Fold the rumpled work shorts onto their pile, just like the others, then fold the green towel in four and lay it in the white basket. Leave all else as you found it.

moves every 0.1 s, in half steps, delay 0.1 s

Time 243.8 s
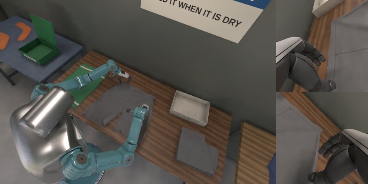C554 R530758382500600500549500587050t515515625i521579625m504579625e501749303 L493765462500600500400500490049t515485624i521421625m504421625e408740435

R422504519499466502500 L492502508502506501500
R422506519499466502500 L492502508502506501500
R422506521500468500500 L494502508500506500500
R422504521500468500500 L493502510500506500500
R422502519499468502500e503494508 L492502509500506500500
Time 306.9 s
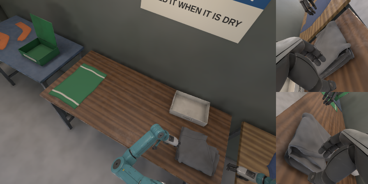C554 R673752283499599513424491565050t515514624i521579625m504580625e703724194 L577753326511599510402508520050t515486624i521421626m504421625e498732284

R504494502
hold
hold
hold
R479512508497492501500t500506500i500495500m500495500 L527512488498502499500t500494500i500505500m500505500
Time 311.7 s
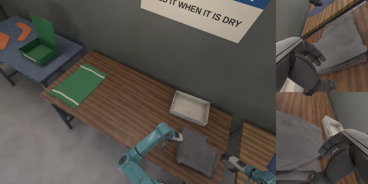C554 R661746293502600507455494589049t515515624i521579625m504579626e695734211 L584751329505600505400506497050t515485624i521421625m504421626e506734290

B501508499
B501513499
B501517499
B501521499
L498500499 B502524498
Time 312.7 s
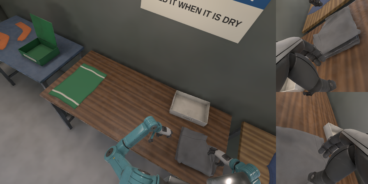C554 R638746303502600507456494590049t515515624i521579625m504579626e671734221 L561751340505600505400505499050t515485624i521421625m504421626e483734302

B504547497
B504550496
B504553496
B504556496
B504558496
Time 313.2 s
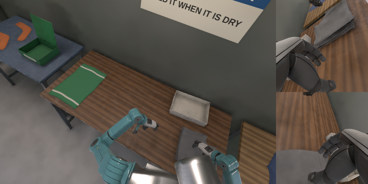C554 R616746313502600507457494590049t515515624i521579625m504579626e651734229 L540751351505600505400505500050t515485624i521421625m504421626e464734312

B505561496
R500500500 B505563496
B505566496
B505568495
B505569495
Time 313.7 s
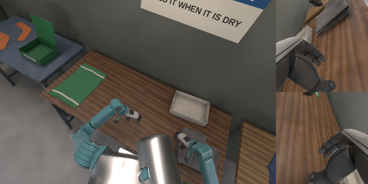C554 R586746327502600507459494591049t515515624i521579625m504579626e620734243 L510751366506600505400505502050t515485624i521421625m504421626e434734328

B506570495
B506572495
B506573495
B505573495
B505574495
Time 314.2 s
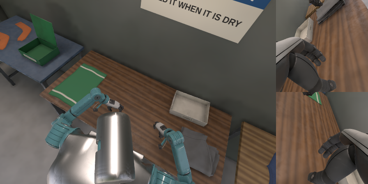C554 R552746344503600507460494592049t515515624i521579625m504579626e585734259 L477751384506600505400506503050t515485624i521421625m504421626e400734348

B506575495
B506575495
B506574495
B506574495
B506573495
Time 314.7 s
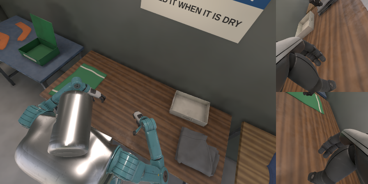C554 R517746362503600507462494592049t515515624i521579625m504579626e549734276 L443751404506600505400506505050t515485624i521421625m504421626e366734369

B505572495
B505571495
B505570495
B506569495
B506567496
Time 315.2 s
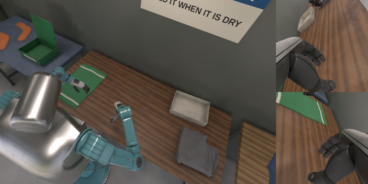C554 R484746380503600507464494593049t515515624i521579625m504579626e513734294 L410751423506600505400506507050t515485624i521421625m504421626e332734390

B505565496
B504562496
B504560496
B505557496
B505554496
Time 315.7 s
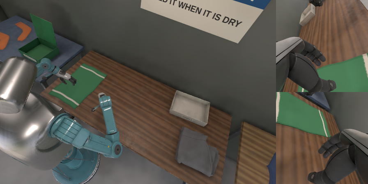C554 R455746396503600507466494594049t515515624i521579625m504579626e482734310 L382751441506600505401506509050t515485624i521421625m504421626e303734409

B504552496
B503549496
B503545497
B503541498
B503538498
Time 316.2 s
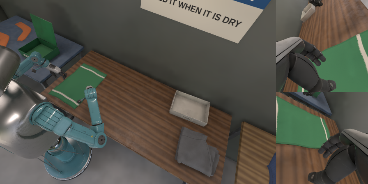C554 R432746410503600507467495594049t515515624i521579625m504579626e458734323 L360751455506600505401506510050t515485624i521421625m504421626e280734425

B503535497
B503531497
B502527498
B501523499
B501519499
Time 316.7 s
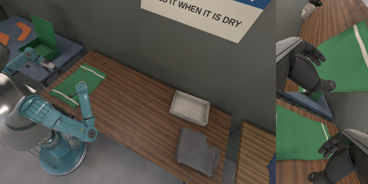C554 R418746418503600507468495594049t515515624i521579625m504579626e442734332 L347751464506600505401506511050t515485624i521421625m504421626e265734435

B501514499
B501510499
B501506500
hold
hold
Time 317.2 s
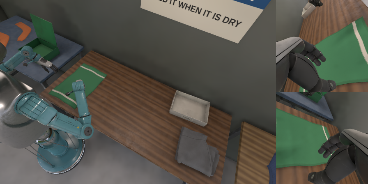C554 R413746421503600507468495595049t515515624i521579625m504579626e436734335 L342751467506600505401506511050t515485624i521421625m504421626e259734439

hold
hold
hold
R510502528500510500500t500505500i500497500m500496500 L517500522500486500500t500495500i500503500m500504500
R521504557502518501500t500507500i500495500m500494500 L533498545499474497500t500494500i500505500m500505500
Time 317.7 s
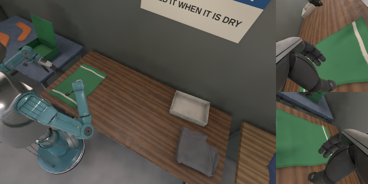C554 R414746422503600507468495595049t515515624i521579625m504579626e436734336 L342751468506600505401505510049t515485624i521421625m504421626e259734439

R526504572501522503500t500506500i500495500 L542498555499468497500t500494500i500505500m500505500
R526502572502522501500t500501500i500498500m500499500 L540500554499468497500t500500499i500502500m500501500
R523502568502522501500t500509499i500494499m500496499 L540498554501466498500t501491498i500506499m500504499
R523502568504522502500t500501500i500497500m500499500 L540498554501466498500t500499500i500502500m500502500
R525504569504522502500t500507499i500495499m500496499 L540498554501468498500t500492499i500506499m500504499
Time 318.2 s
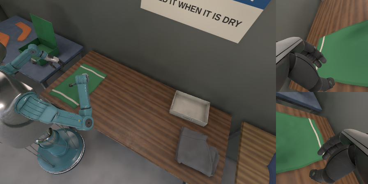C554 R420747440503600507488494599034t515524624i521572625m504573625e434736350 L352751482506600505402507481035t516477623i521428625m504427625e270735443

R527504570502524501500t500497500i500501500m500501500 L540498554501468498500t499503501i500499500m500500501
R525504569502524501500t500497500 L540498554501468498500i500499500
R524502571503522499500m500501500 L540500554502468496500m500499500
R524502571503522499500 L540498554502466496500
R525502569504522502500 L540498554501466498500
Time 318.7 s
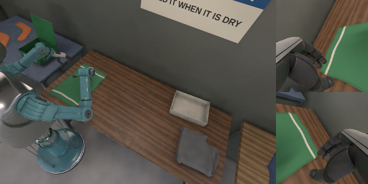C554 R427748460504600508510492599035t515522624i521572625m504572625e429734368 L364750498506600507413509451035t515478624i521428625m504428625e285733447

R525504569504522502500 L542498555501468498500
R525504569502522501500 L541500552501468498500
R524504571503522499500e492470553 L541500552501466498500e549474517
R524504571504522500500e507458551 L540498554501466498500e538462527
R527504570504524502500e507454551 L539498556501468498500e536454533
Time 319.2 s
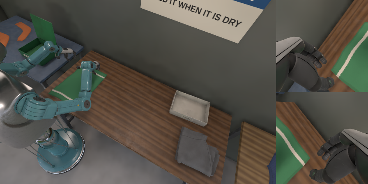C554 R433749477504600508528491596036t515522624i521572625m504572625e426729380 L373750510505600508430509430036t515478624i521428625m504428625e297729449

R527502568504524502500e491456557 L540498554502468496500e539450530
R525502569502522501500e477454560 L540498554500468496500e552450520
R522502566502520501500 L536498552500468496500e561452511
R515502541503514499500 L525500533501480498500
R506502516503506499500 L510500513
